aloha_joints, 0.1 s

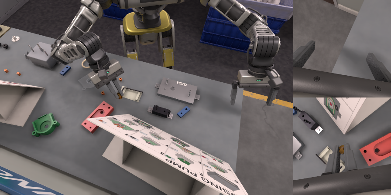R joints 51 44 -29 114 -113 100 20, 478 -201 106, 39 28 -88, 46 -89 -8, 10. L joints 69 40 -47 86 -126 96 11, 590 279 101, 42 4 -90, -28 -94 -18, 110. Torso joints 290. Base. Camera 838 -137 673, -50 6 -86, 16 99 -2
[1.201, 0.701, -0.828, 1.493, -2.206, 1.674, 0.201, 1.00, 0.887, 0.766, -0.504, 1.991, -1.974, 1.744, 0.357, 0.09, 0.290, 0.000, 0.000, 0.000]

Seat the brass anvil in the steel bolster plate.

[1.202, 0.701, -0.828, 1.492, -2.205, 1.674, 0.200, 1.00, 1.012, 0.706, -0.659, 2.065, -1.940, 1.754, 0.486, 0.00, 0.289, 0.000, 0.000, 0.000]
